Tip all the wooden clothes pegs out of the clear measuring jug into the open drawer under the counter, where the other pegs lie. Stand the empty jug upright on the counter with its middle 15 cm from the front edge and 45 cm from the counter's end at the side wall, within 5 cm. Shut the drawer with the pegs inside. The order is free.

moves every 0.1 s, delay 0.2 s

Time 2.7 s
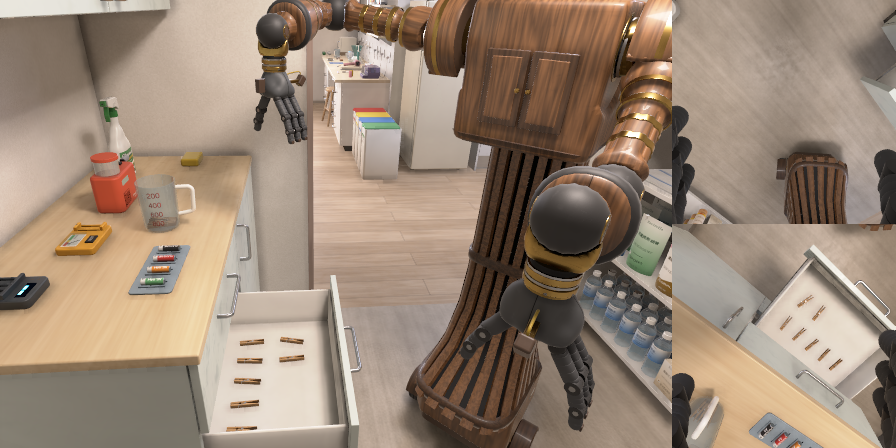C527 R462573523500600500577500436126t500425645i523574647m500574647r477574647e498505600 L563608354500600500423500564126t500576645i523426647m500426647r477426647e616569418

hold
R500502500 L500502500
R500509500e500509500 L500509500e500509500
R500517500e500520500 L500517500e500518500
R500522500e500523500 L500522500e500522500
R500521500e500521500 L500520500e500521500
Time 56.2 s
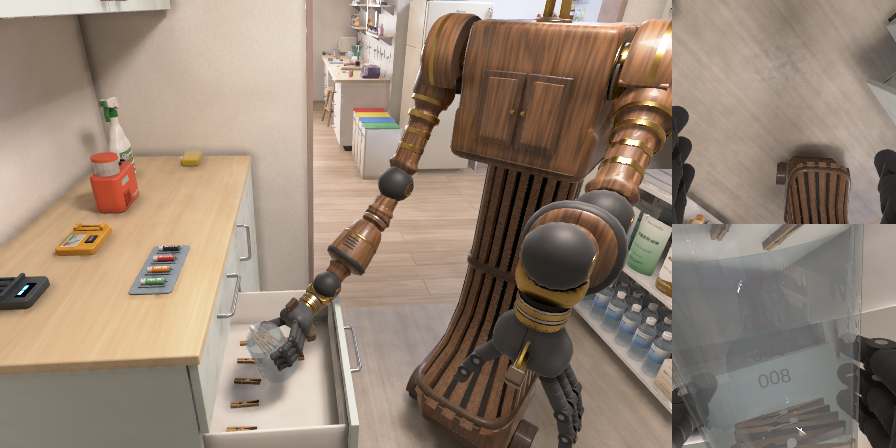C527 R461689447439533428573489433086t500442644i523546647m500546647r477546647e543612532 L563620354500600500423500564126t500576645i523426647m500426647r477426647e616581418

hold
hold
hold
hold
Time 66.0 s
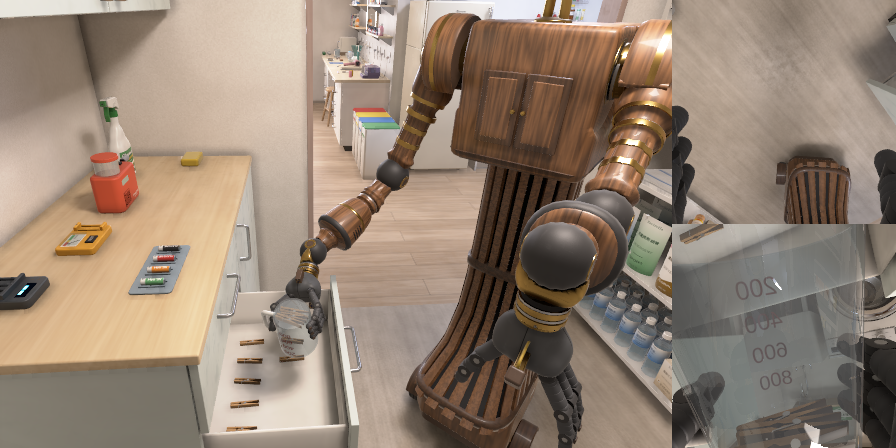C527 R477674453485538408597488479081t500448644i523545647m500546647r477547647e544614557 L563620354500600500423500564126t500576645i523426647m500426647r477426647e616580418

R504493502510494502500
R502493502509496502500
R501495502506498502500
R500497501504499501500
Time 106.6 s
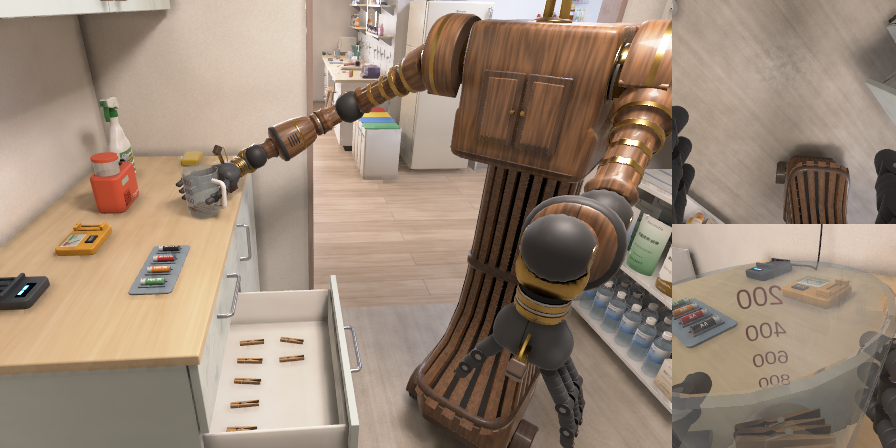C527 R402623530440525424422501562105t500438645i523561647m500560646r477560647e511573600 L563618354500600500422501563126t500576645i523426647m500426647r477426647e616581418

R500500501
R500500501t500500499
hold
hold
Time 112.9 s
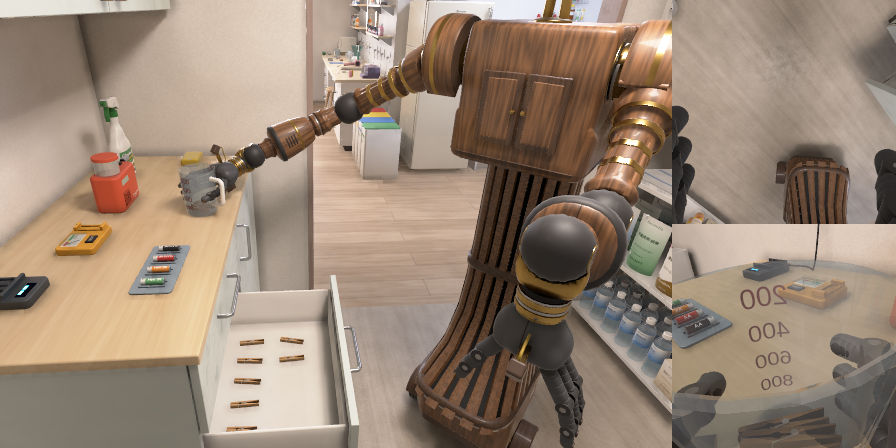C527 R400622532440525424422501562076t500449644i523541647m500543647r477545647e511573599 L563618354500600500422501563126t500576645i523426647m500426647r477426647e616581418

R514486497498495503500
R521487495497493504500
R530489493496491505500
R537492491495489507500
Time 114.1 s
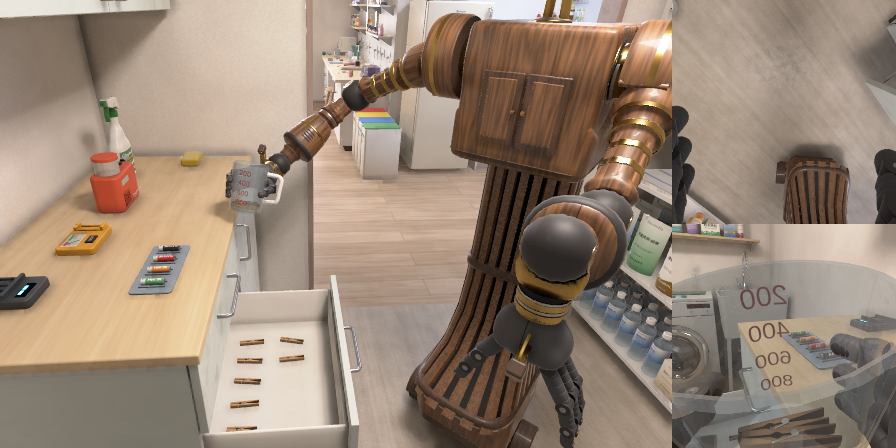C527 R443616520476495403404488525076t500449644i523541647m500543647r477545647e519571610 L563618354500600500422501563126t500576645i523426647m500426647r477426647e616581418

R518532476506502515500
R512538475510505517500
R509542474512507518500
R508543473513508518500
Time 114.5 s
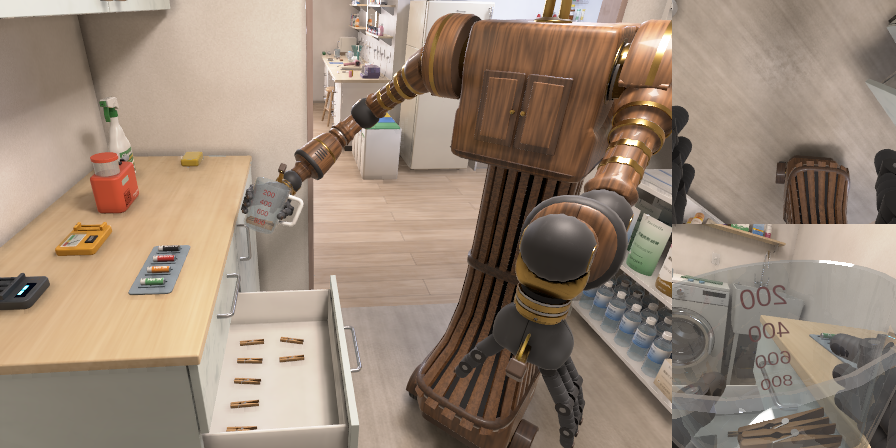C527 R453626511478495403408469522076t500449644i523541647m500543647r477545647e526582607 L563618354500600500422501563126t500576645i523426647m500426647r477426647e616581418

R507543473514508517500
R507543473515507516500
R507543473516506516500
R507543473516506515500
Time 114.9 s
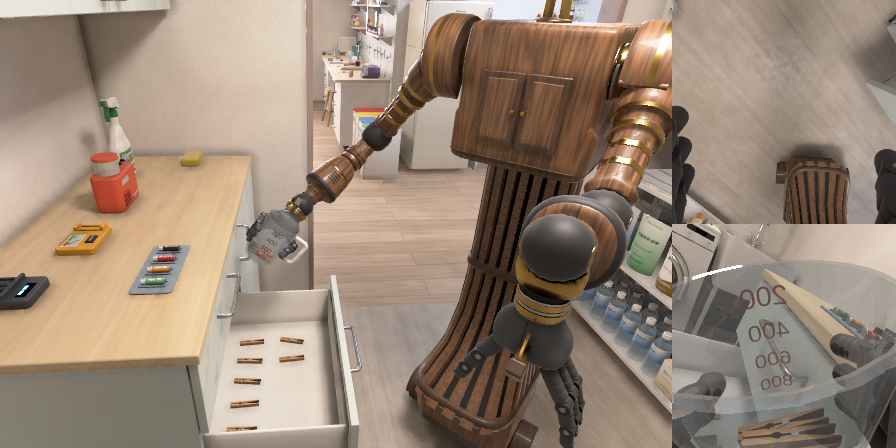C527 R456646499467505406423441524076t500448644i523541647m500543647r477545647e536598596 L563618354500600499422501563126t500576645i523426647m500426647r477426647e616581418

R507543473516505515500
R507542473517504515500
R507538474517503515500
R506532476517502516500
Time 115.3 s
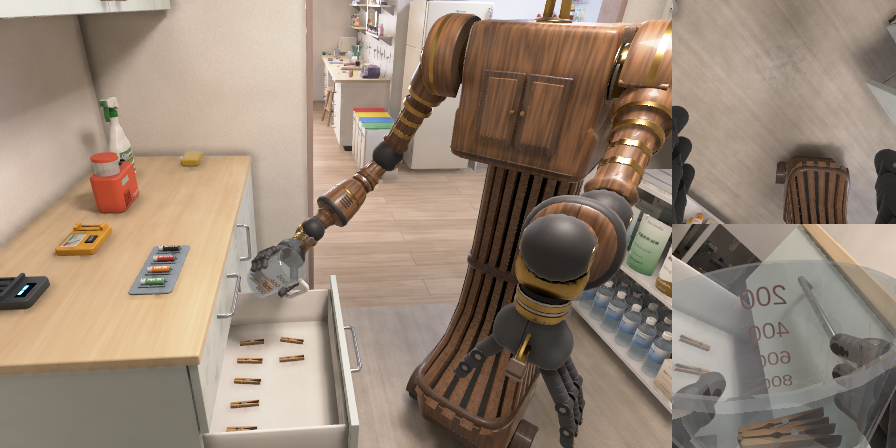C527 R459666487456517412443419513076t500448644i523541647m500543647r477544647e543609580 L563618354500600499422501563126t500576645i523426647m500426647r477426647e616581418

R505524478517501518500
R504516479516500520500
R503508481516499522500
R502501482517498524500
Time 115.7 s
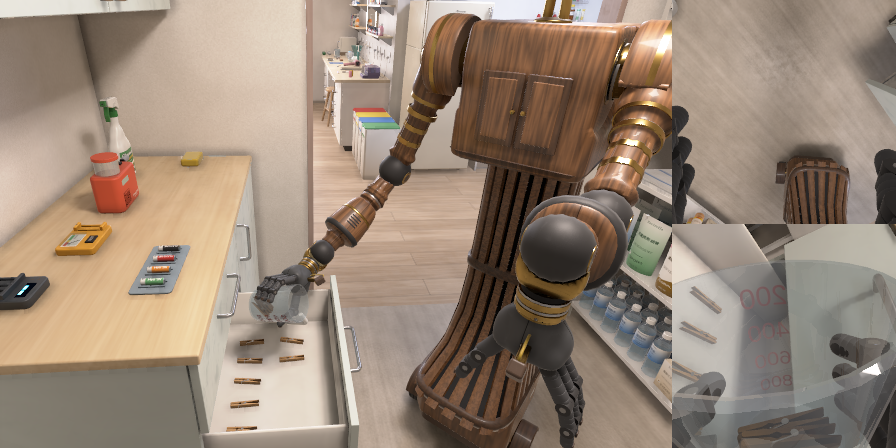C527 R461682475446526420470405490076t500448644i523541647m500543647r477544647e548615561 L563618354500600500422501563126t500576645i523426647m500426647r477426647e616581418

R501497483517497525500
R501494484517497525500
R501494485517498525500
R501494484517498524500
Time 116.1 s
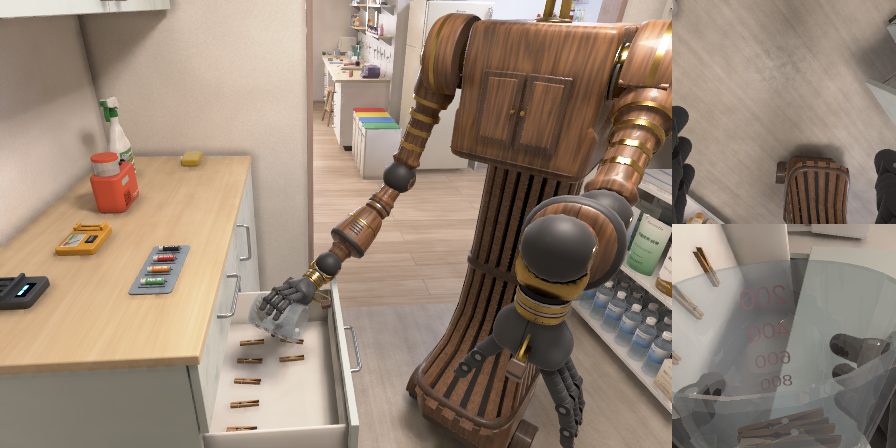C527 R462682467439524424506406466076t500448644i523541647m500543647r477544647e550616554 L563618354500600500422501563126t500576645i523426647m500426647r477426647e616581418

R500494484518499523500
R501495485519499523500
R501495485519499524500
R500494483520499524500
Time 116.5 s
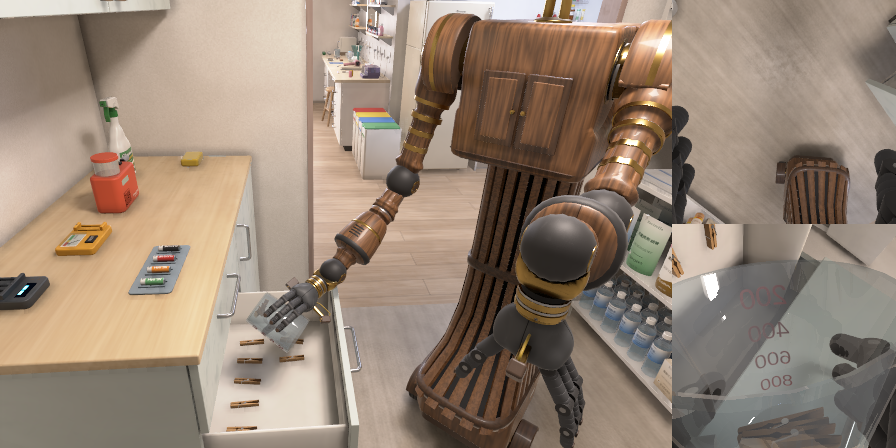C527 R462680460433520429538427443076t500448644i523541647m500543647r477544647e552617547 L563618354500600500422501563126t500576645i523426647m500426647r477426647e616581418

R500494484520500522500
R501494485519500521500
R501496488517500518500
R501496490513500514500
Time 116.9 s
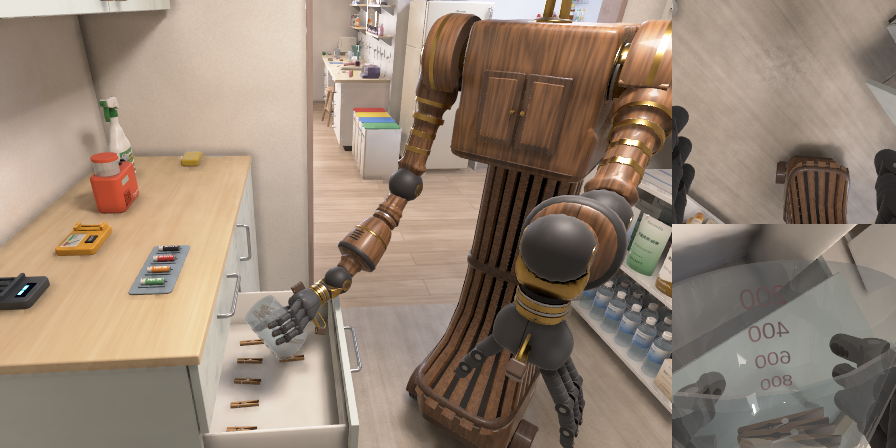C527 R462678453428516433557459429076t500448644i523541647m500543647r477544647e552616541 L563618354500600500422501563126t500576645i523426647m500426647r477426647e616581418

R501497494509500510500
R500497496506500506500
R500498498503501503500
hold
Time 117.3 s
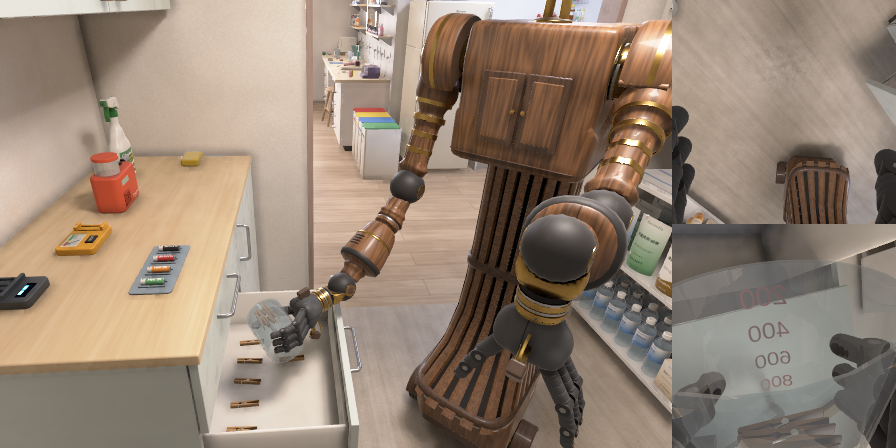C527 R462676449424513436563490423076t500448644i523541647m500543647r477544647e552615535 L563618354500600500422501563126t500576645i523426647m500426647r477426647e616581418

hold
hold
R501498498499499500500t500521500i500484498m500485498r500485498
R503496495497498499500t500523500i500483498m500484498r500484498
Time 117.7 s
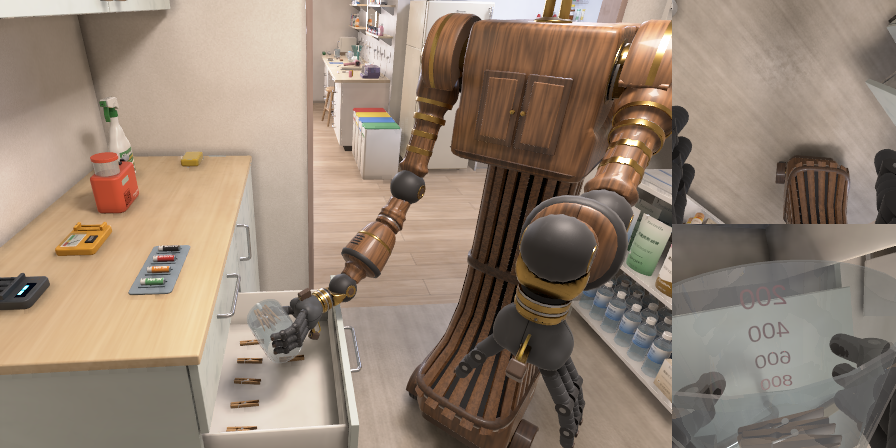C527 R462676448424513437563492423076t500448644i523541647m500543647r477544647e552615535 L563618354500600500422501563126t500576645i523426647m500426647r477426647e616581418

R505493490494496498500i500483497
R506490486492495497500r500484498
R508487482489493495500
R509485479487491493500
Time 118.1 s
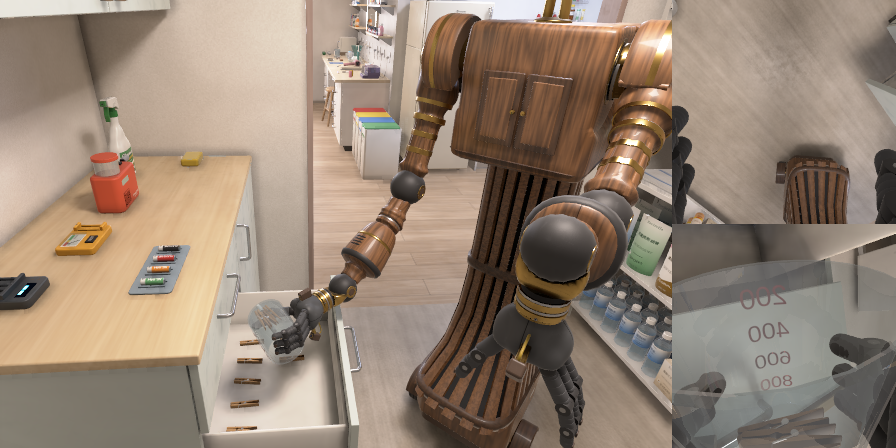C527 R464674445427510433566486426076t500448644i523540647m500542647r477544647e552615534 L563618354500600500422501563126t500576645i523426647m500426647r477426647e616581418

R508484478487490492500
R508484479487490491500
R507486481488489489500
R505487482489488488500
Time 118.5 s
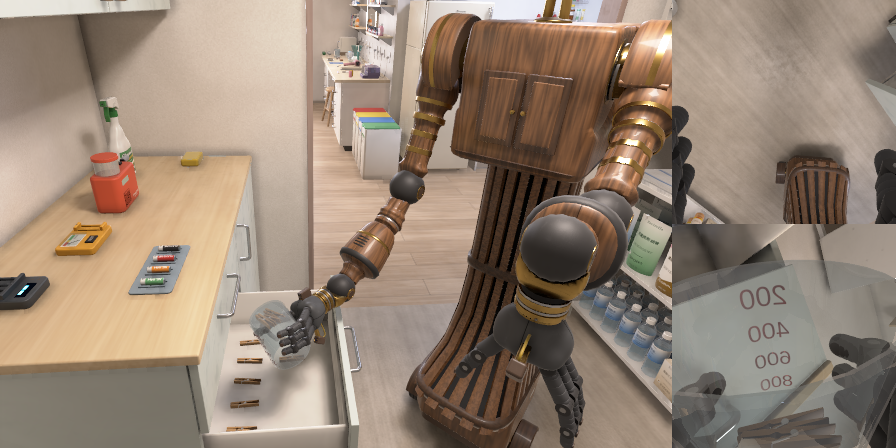C527 R467668437435504424571468438076t500448644i523540647m500542647r477544647e551614532 L563618354500600500422501563126t500576645i523426647m500426647r477426647e616581418

R503486484490489488500
R502487485491489486500
R501488485492488485500
R500488485493489485500
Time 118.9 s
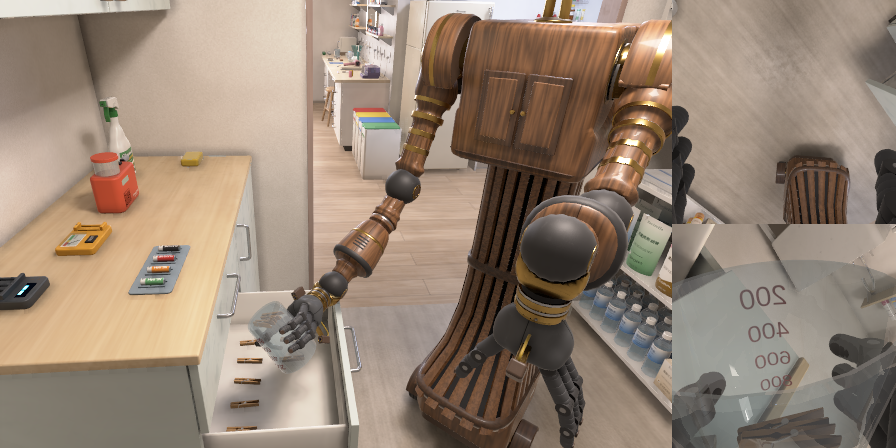C527 R470663428449500414572446457076t500448644i523540647m500542647r477544647e548613530 L563618354500600500422501563126t500576645i523426647m500426647r477426647e616581418

R500489486495489484500
R500487486497489484500
R499487486498490483500
R499487485499490483500
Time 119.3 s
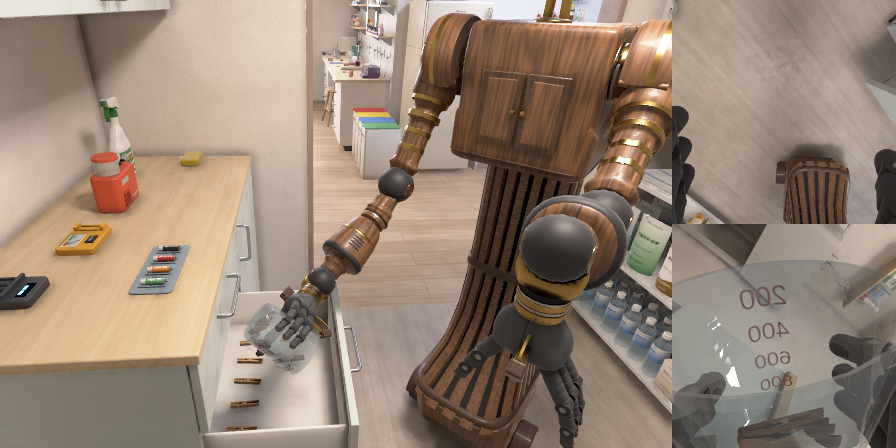C527 R471657420467502406561424477076t500448644i523540647m500542647r477544647e541610527 L563618354500600500422501563126t500576645i523426647m500426647r477426647e616581418

R499486484501490483500
R500487483502491482500
R502486481503492482500
R504485480504492483500
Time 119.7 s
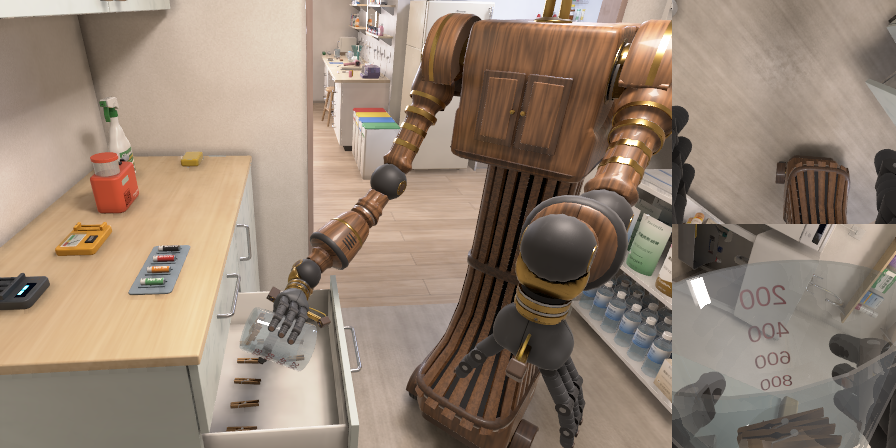C527 R471652414481507402545412485076t500448644i523540647m500542647r477544647e536607524 L563618354500600500422501563126t500576645i523426647m500426647r477426647e616581418

R505483478505493483500
R506484477507494483500
R508483475508494484500
R510482474509495485500
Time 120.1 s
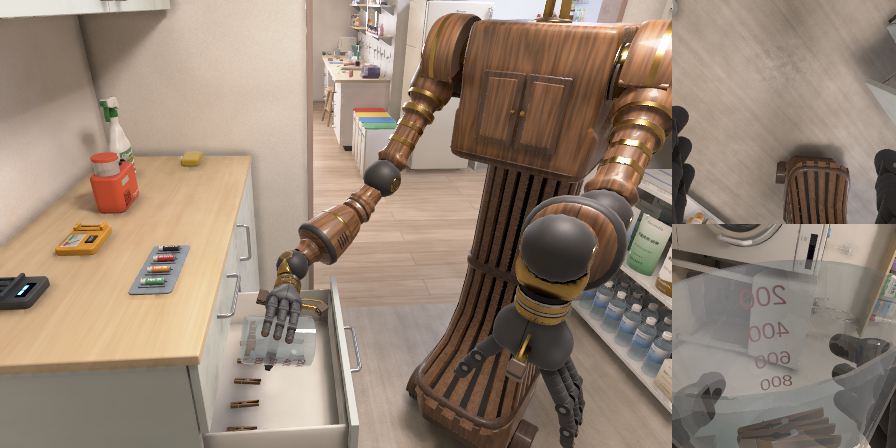C527 R472646405495516401521404483076t500448644i523540647m500542647r477544647e531602518 L563618354500600500422501563126t500576645i523426647m500426647r477426647e616581418

R512481473510497485500 L500499500
R514480472510497486500 L498497500499500502500
R515479472511498487500 L494494500497501505500
R516479472512500488500 L489491499495501508500
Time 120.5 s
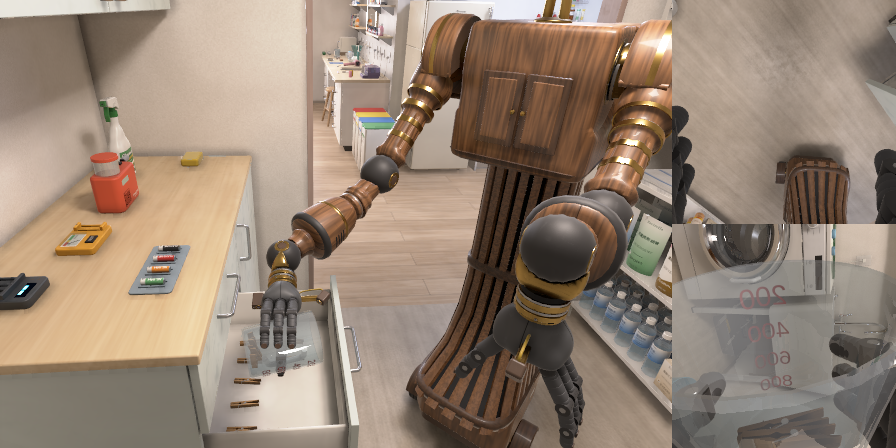C527 R478638392509530405497405469076t500448644i523540647m500542647r477544647e528594506 L562618354500600499422500563126t500576645i523426647m500426647r477426647e616581418

R517478472512501489500 L483486498493501512500
R518476471512502490500 L479482498491502516500
R518475472512504491500 L476480497489502518500
R518474473512506491500 L474480497488502519500
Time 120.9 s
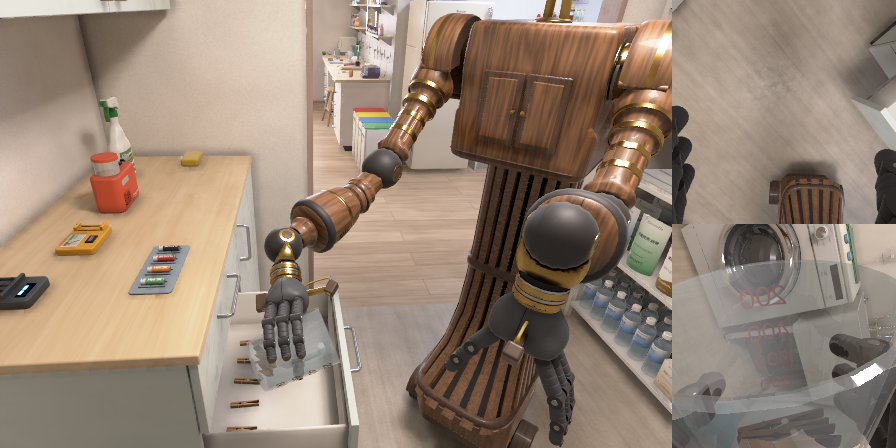C527 R484630381515543411483412455076t500448644i523540647m500542647r477544647e529588498 L557614353488599492424496564126t500576645i523426647m500426647r477426647e616583420

R518474474512508492500 L473479497488502520500
R516473476511508494500 L473480497489502520500
R514476480509508496500 L473483497489502518500
R511481485506507497500 L472486498490503516500
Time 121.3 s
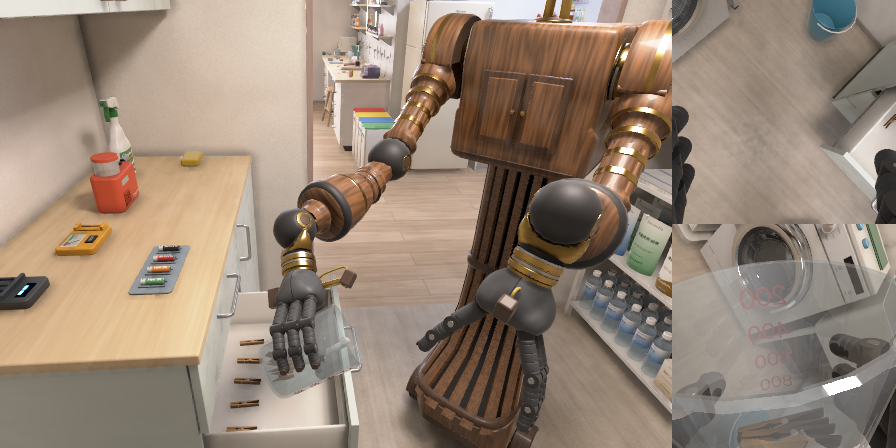C527 R492620369514556419467425443076t500448644i523540647m500542647r477544647e532578487 L545605351460589476428486568126t500576645i523426647m500426647r477426647e618589425

R507487491504505498500 L471493500493503514500
R504490494503504499500 L471499501495503512500
L471505503497504509500
L472509503498504507500
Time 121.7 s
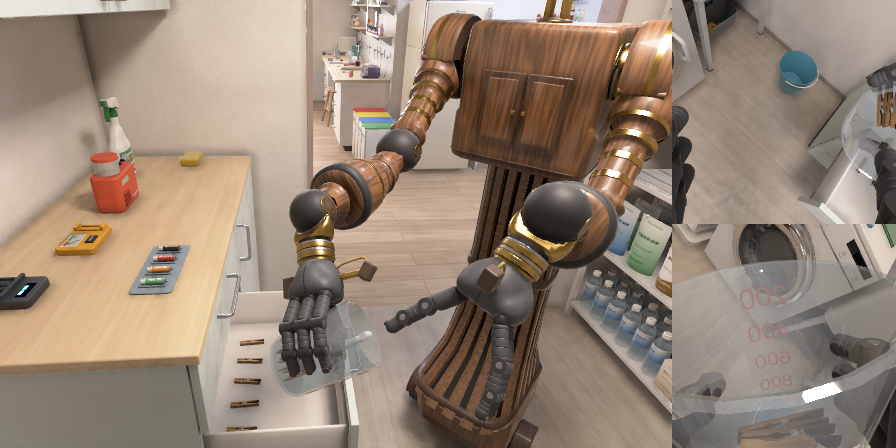C527 R497611362509564423457433439076t500448644i523540647m500542647r477544647e535571480 L532599350439572467435479574126t500576645i523426647m500426647r477426647e618592429

L473511503499503505500
L473511504500503505500
L475510504500504505500
L477509503500504504500
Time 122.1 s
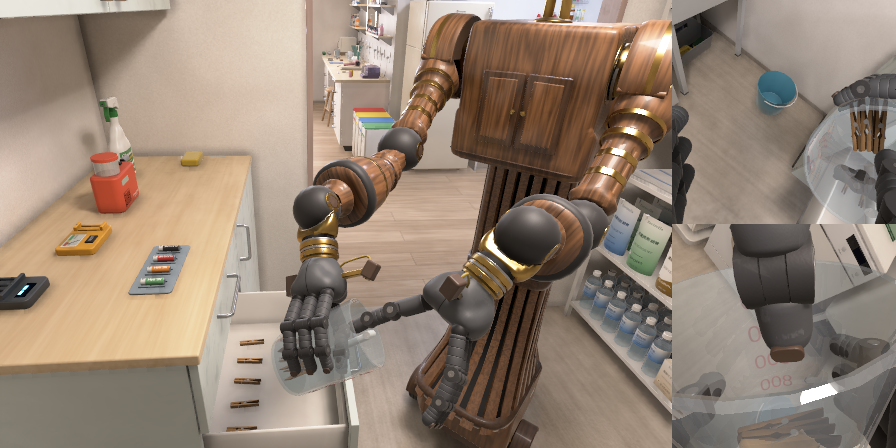C527 R498611361508565424456434439076t500448644i523540647m500542647r477544647e536571479 L519602351430564469442475578126t500576645i523426647m500426647r477426647e614590430

L479508502500503504500
L481508502500503504500
L484506503500502503500
L489503502501501502500
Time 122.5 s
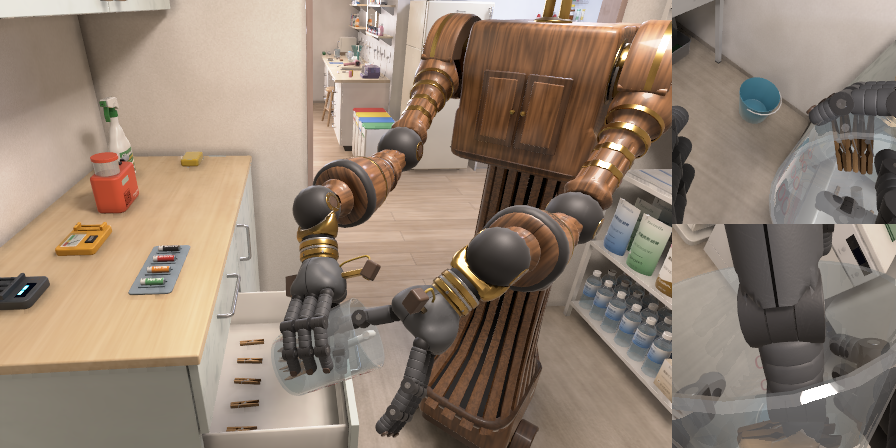C527 R497611361508565424456434439076t500448644i523540647m500542647r477544647e536571479 L508607352424560473448471581126t500576645i523426647m500426647r477426647e611586429

L494501501
L498501500500501501500
hold
hold
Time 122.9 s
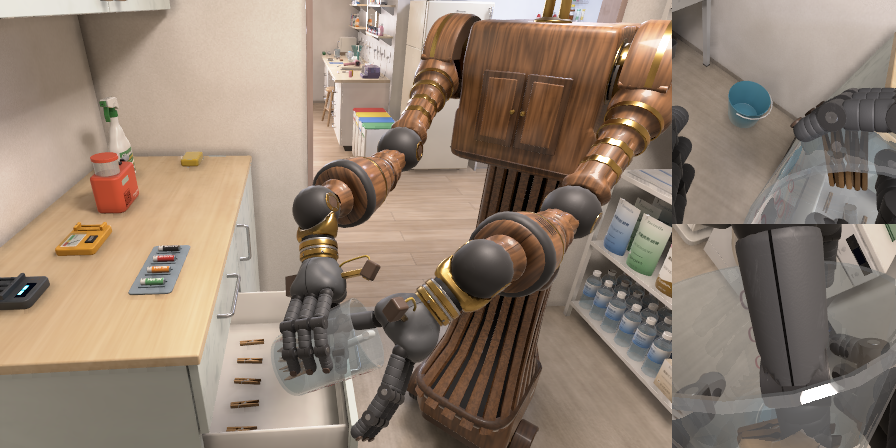C527 R497611361508565424456434439076t500448644i523540647m500542647r477544647e536571479 L502609353422557475451469582126t500576645i523426647m500426647r477426647e608583428

hold
L499500501
L498502502501499500500
L497503502502498500500
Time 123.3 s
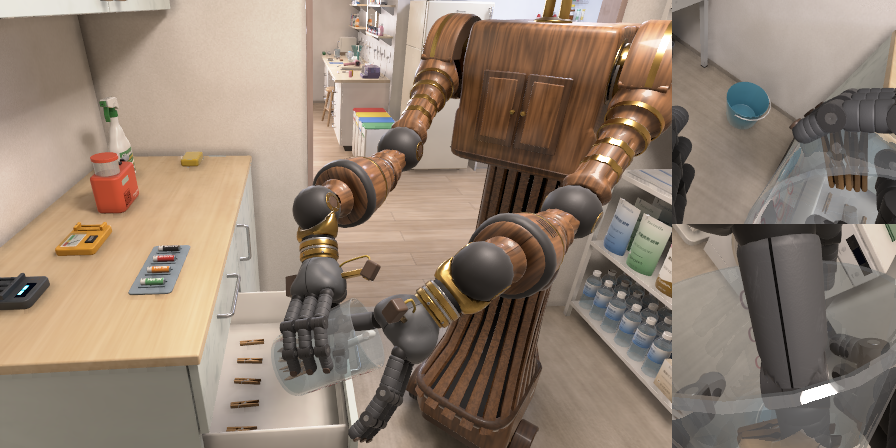C527 R497611361508565424456434439076t500448644i523540647m500542647r477544647e536571479 L502609353421557476452469582126t500576645i523426647m500426647r477426647e608582428

L497503502503499500500
L497503502504499500500
L498503502504499500500
L497503503503499500500
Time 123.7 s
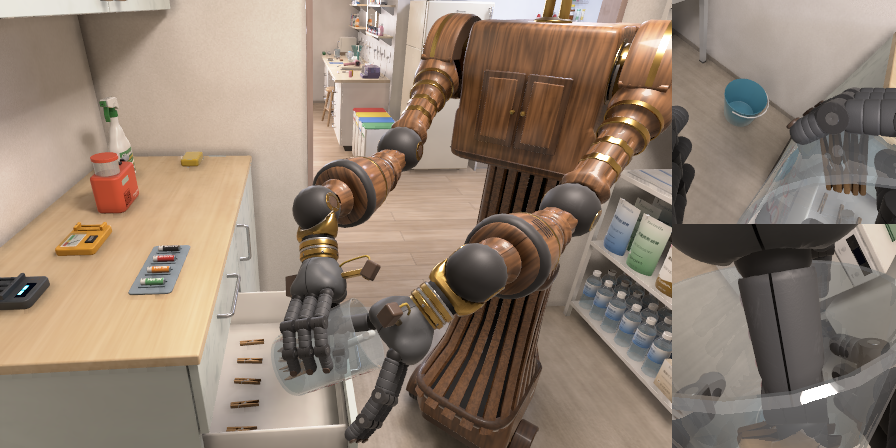C527 R497611361508565424456434439076t500448644i523540647m500542647r477544647e536571479 L500610353422558476451466580126t500576645i523426647m500426647r477426647e607581427

L497503503503499500500
L497503502503499500500
L496502502502499500500t500500499
L496502501501499500500
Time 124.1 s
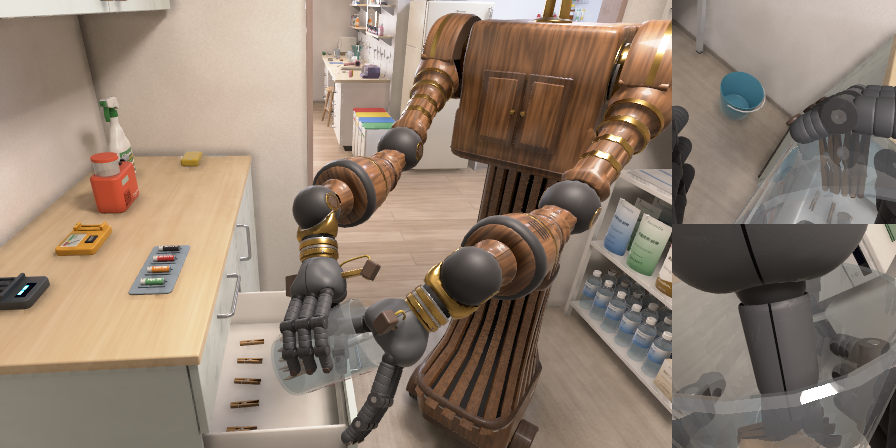C527 R497611361508565424456434439076t500448644i523540647m500542647r477544647e536571479 L499612354422559478449462577126t500576645i523426647m500426647r477426647e606580427

L496502501501499499500
L496501501
L496500502499499499500
L497501502499499498500
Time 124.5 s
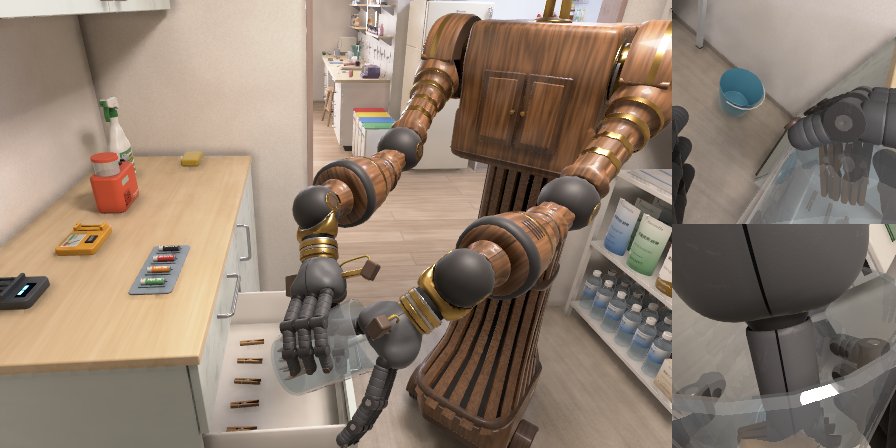C527 R497611361508565424456434439076t500448644i523540647m500542647r477544647e536571479 L497614354423560478448460576126t500574645i523426647m500426647r477426647e605577426

L497501501
L499500500499499499500t500502500
L501500499498497498500t500502500
L501500499498497498500
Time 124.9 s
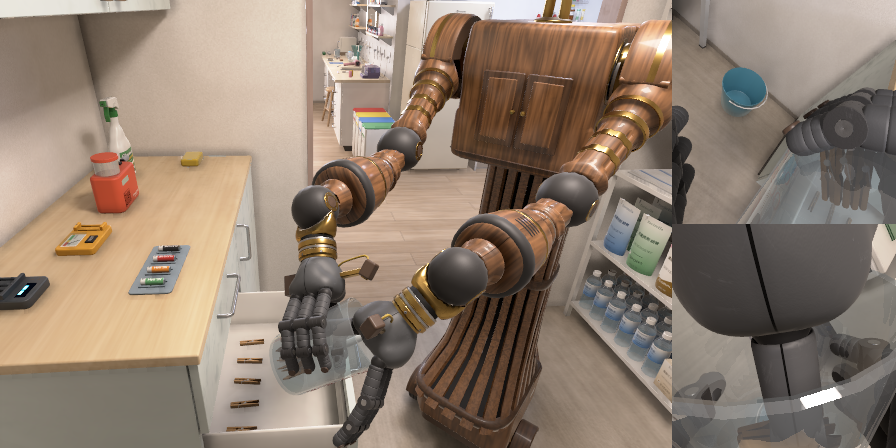C527 R497611361508565424456434439076t500448644i523540647m500542647r477544647e535571480 L496614354424561477447462575126t500575645i523426647m500426647r477426647e604576426

L502500499498497498500
L502501499t500498501
hold
L501500499500499499500t500496501
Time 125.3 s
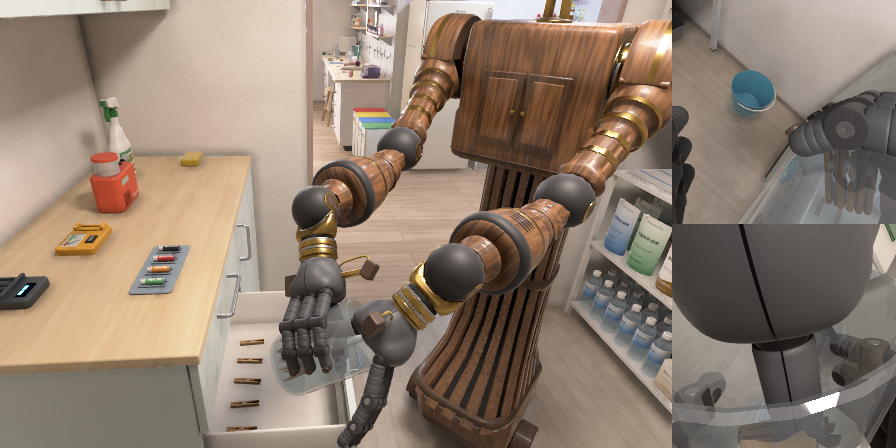C527 R497611361509565424456434439076t500448644i523540646m500542647r477544647e535570479 L497614354426562472443465574126t500579644i523426647m500426647r477426647e603577428

hold
Lt500495502
hold
L500500500499499499500t500494502
L501501499t500494503
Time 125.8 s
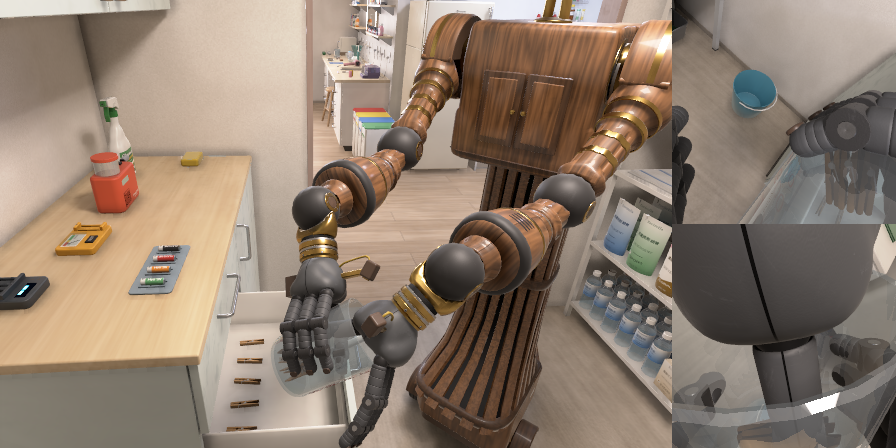C527 R498611361509565424456434439076t500448644i523540646m500542647r477544647e535570479 L497614353427562472442465574126t500579643i523426647m500426647r477426647e603577427

L502501498499499499500t500493503
L503501497499498498500
L503501497499498498500t500491503
L503502497499498498500t500491504
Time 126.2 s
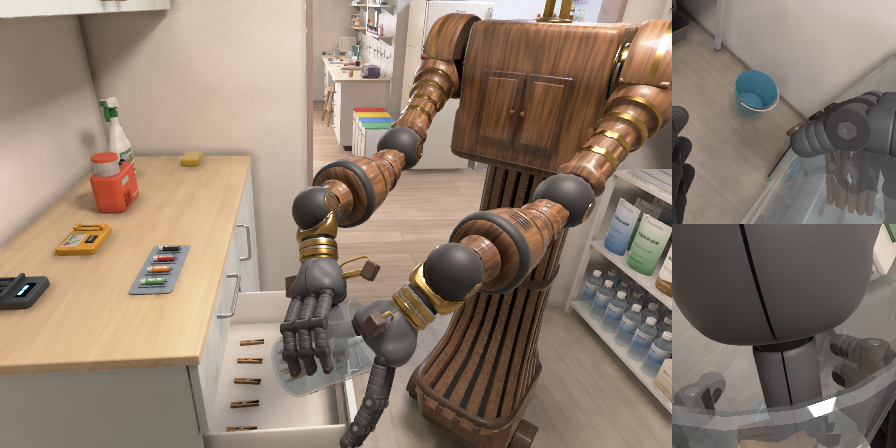C527 R498611361509565424456434439076t500448644i523540646m500542647r477544647e535570479 L497614353427563471442466574126t500579643i523426647m500426647r477426647e603577428

L503502497499498498500t500490504
L503502496499498498500t500489505
L503503496499498498500t500487505
L504503496498498498500t500486506
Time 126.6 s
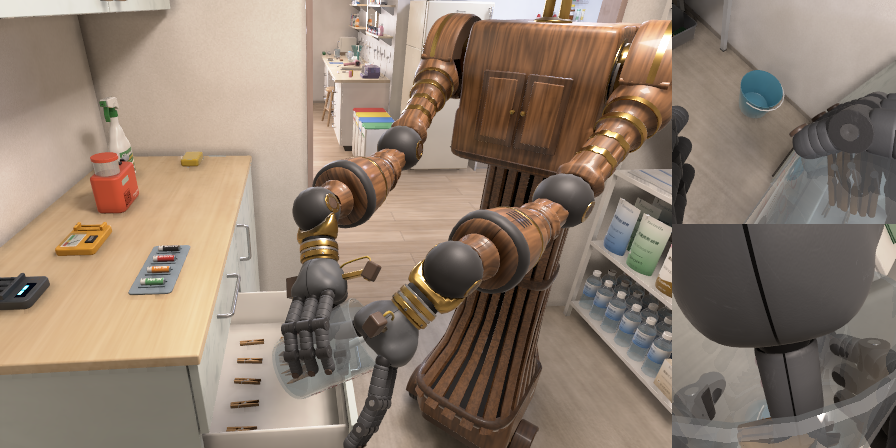C527 R498611361510564424456434439076t500448644i523540646m500542647r477544647e535570479 L498615352429564469440468573126t500580643i523426647m500426647r477426647e603577428

L503502496t500485506
Lt500484506
Lt500483507
Lt500482507
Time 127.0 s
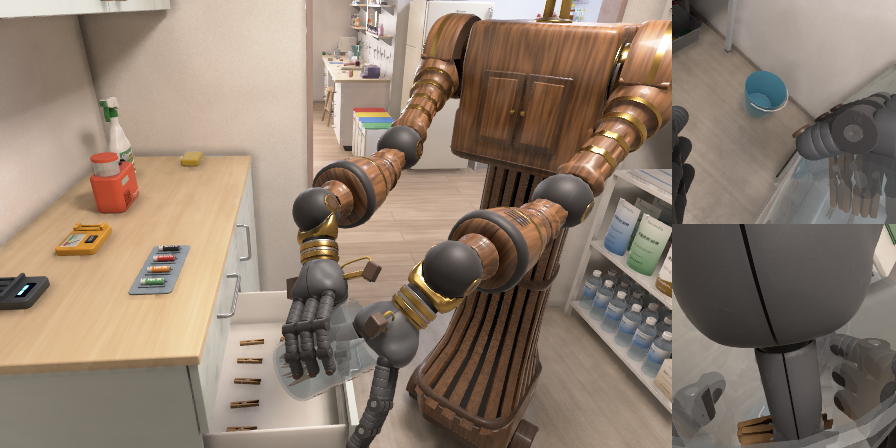C527 R498611360510564424456435439076t500448644i523540646m500542647r477544647e535570479 L499615352430564468439470573126t500581643i523426647m500426647r477426647e603577428

L503502497t500481507
Rt500522500i500485499m500485498 L503501498t500481507
Rr500485498 L502500500t500480507
Rt500521501m500486498 L503499501499499500500
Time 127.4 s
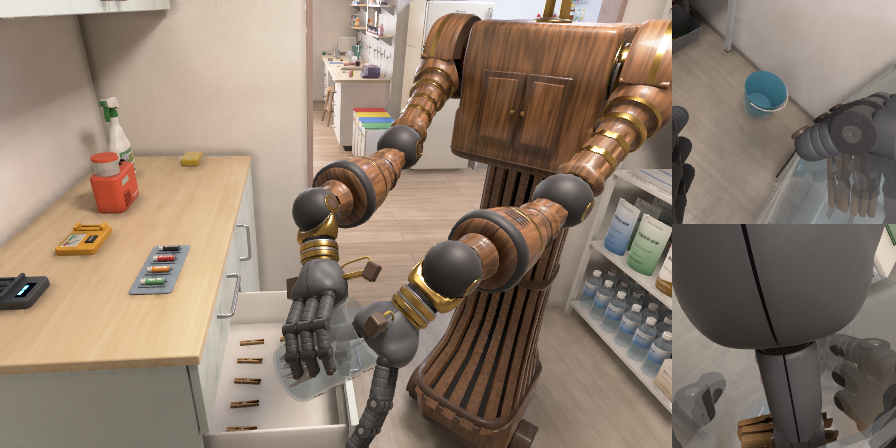C527 R498611360510564424456435439076t500448644i523540646m500542647r477544647e535569479 L499615352430564468439470573126t500579643i523426647m500426647r477426647e603577428

L505496503499500500500t500481506
Rt500520501i500486499 L511493502498500499500
L518489502497500497500
L528484500497499496500t500501500
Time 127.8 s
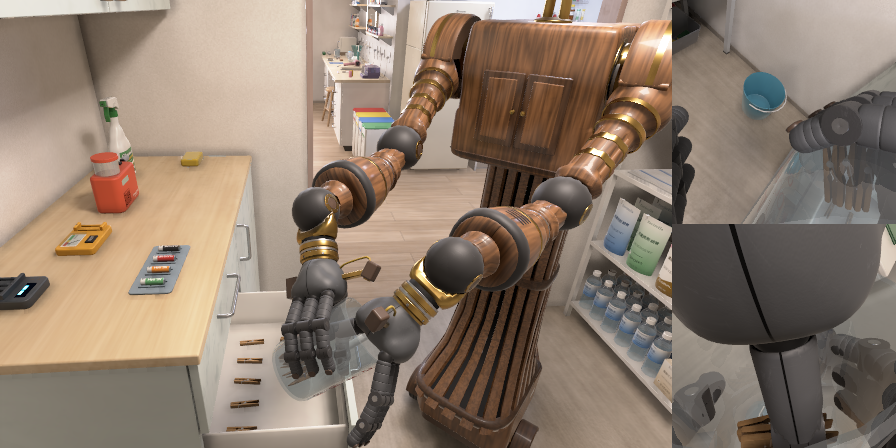C527 R498611361510564424456435439077t500448645i523540646m500542646r477544647e535570479 L499613353430563468439470573126t500569647i523426647m500426647r477426647e604580430

L534480499497498496500t500512497
L540478499498498495500t500514495
L545477499499497494500t500511496
R499501500499501499500 L546480499501497493500t500507497
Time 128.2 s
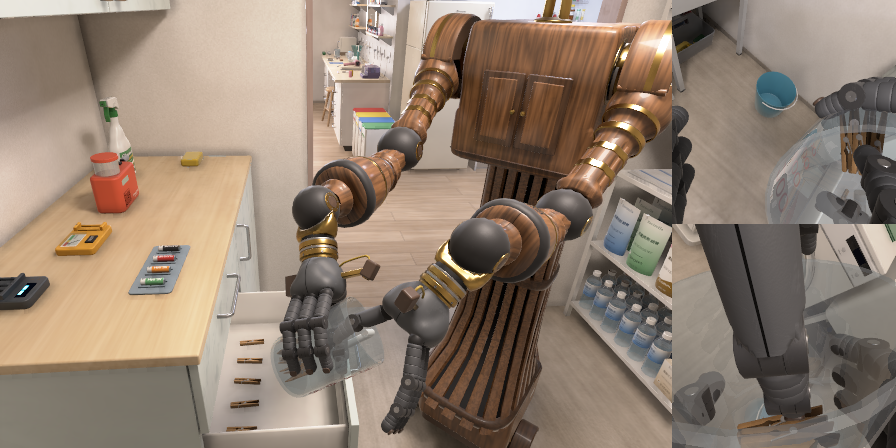C527 R497611361509565424456434439077t500448645i523540647m500542646r477544647e536570479 L511607353433565464437476574120t500564649i523426647m500426647r477426647e609588433

R498503501497501498500 L545484499503497491500
R490504505493504497500 L541496499506497487500
R480505509490508495500 L536510500510498483500
R469507516487512494500 L533518501514499480500
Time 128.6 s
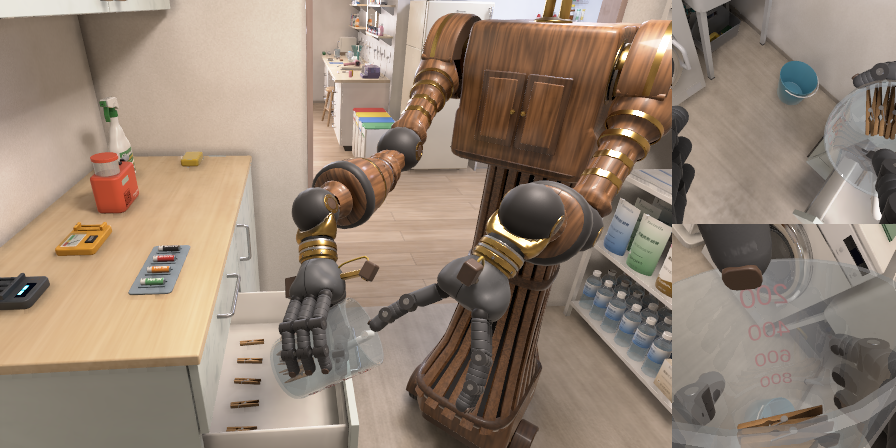C527 R497611361509563423454434441077t500448645i523540647m500542646r477544647e535571480 L531599353442572462432482571126t500575645i523426647m500426647r477426647e616593433

R462505522485514493500 L532521501515499479500
R459504527484515493500 L532522500515499479500
R458500531483516495500 L532523500515499479500
R458498535484517495500 L530521501513499480500
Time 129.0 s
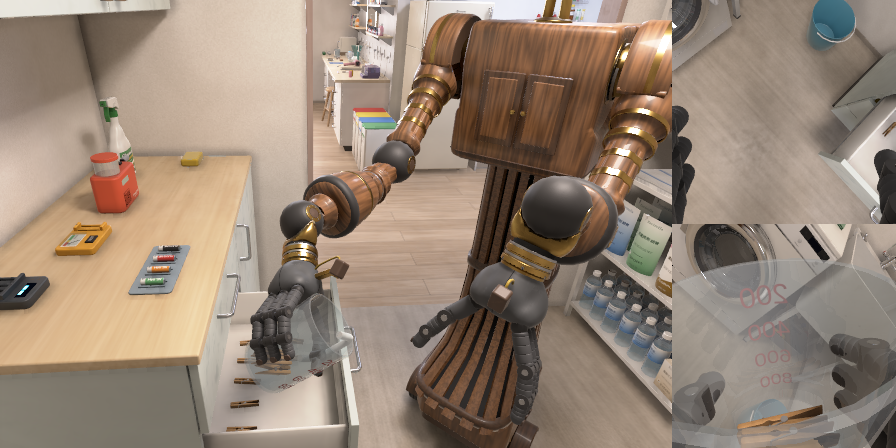C527 R484614367500547412440430463077t500448645i523540647m500542646r477544647e533582489 L547607353466591476426490566126t500576645i523426647m500426647r477426647e617589426

R459496537485516495500 L526517501511499483500
R461494539485516496500 L517511501508499488500
R462493541486516497500 L508505500504500494500
R464491543487515497500 L503502501
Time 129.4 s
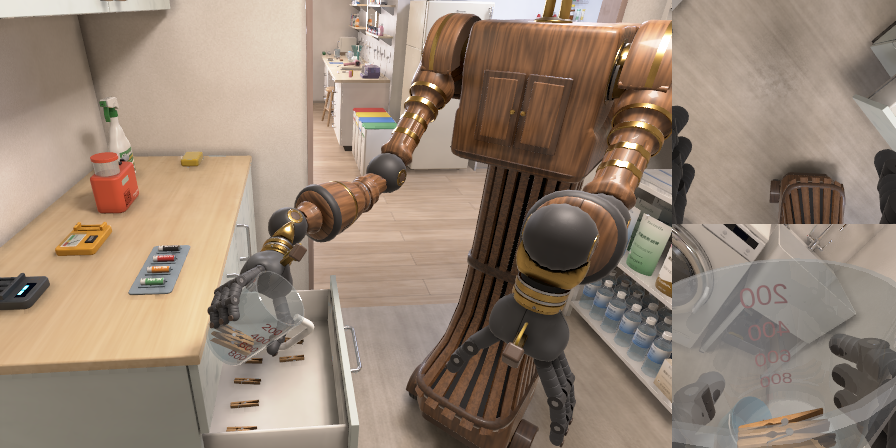C527 R462612384477523405428431500077t500448645i523540647m500542646r477544647e531596506 L561617354497600497423499563126t500576645i523426647m500426647r477426647e616581419

R465489544487515497500
R466489545487515497500
R468489547488515497500
R469489548489515497500
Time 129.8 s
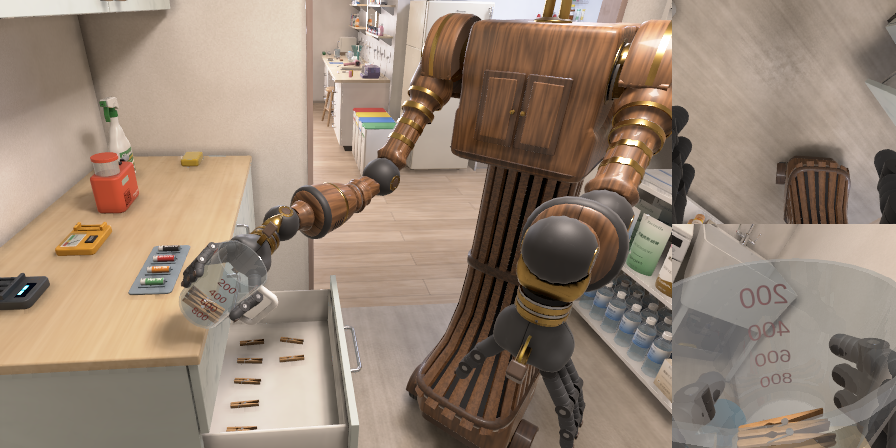C527 R446608403456506410428438531077t500448645i523540647m500542646r477544647e530602519 L563618354500600500423500564126t500576645i523426647m500426647r477426647e616581418

R471489548489515497500
R472489549489515496500
R473490550490515495500
R474491550490515495500
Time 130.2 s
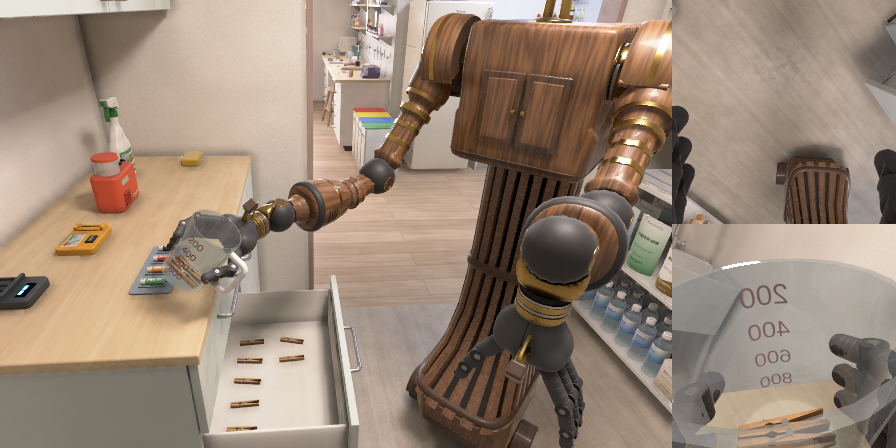C527 R433604422439496421434448554077t500448645i523540647m500542646r477544647e529605529 L562618354500600500423500564126t500576645i523426647m500426647r477426647e616581418

R475492551490515495500
R476494551491515494500
R478496551491516493500
R479498551491516492500
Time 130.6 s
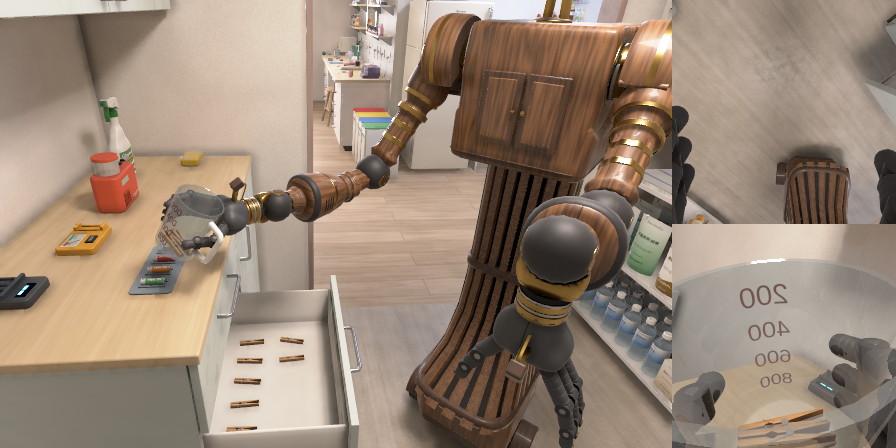C527 R419600448421490440446465576077t500448645i523540647m500542646r477544647e526606544 L562618354500600500423500564126t500576645i523426647m500426647r477426647e616581418

R479500551492516491500
R480503552493516490500
R482505551493516489500
R484508551494517488500
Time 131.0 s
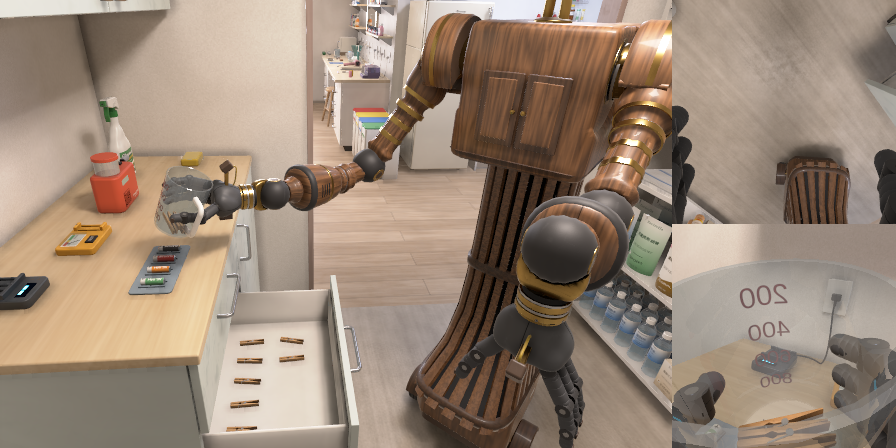C527 R409600472408495461463482591077t500448645i523540647m500542646r477544647e524605555 L563618354500600500423500564126t500576645i523426647m500426647r477426647e616581418

R486510550494517488500
R488513549495517487500
R490514548496516486500
R494517542497514487500
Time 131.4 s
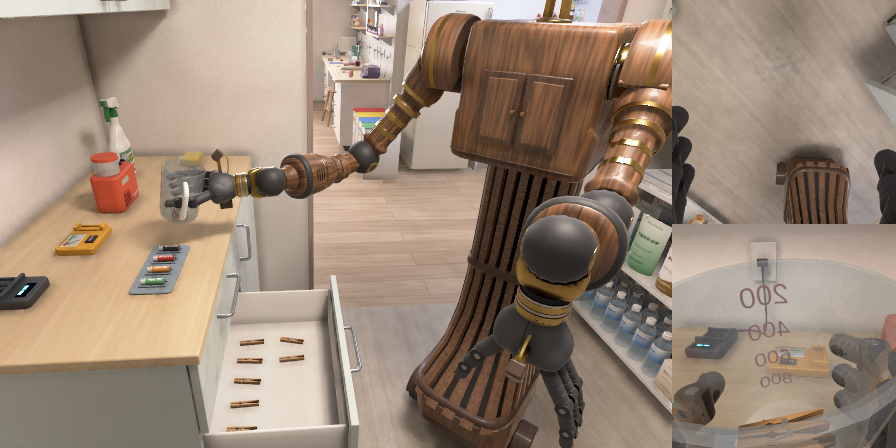C527 R402605492402508482481495598077t500448645i523540647m500542646r477544647e521602563 L563618354500600500423500564126t500576645i523426647m500426647r477426647e616581418

R497518534498513489500
R498516524498510492500
R499513515499506494500
R500510508
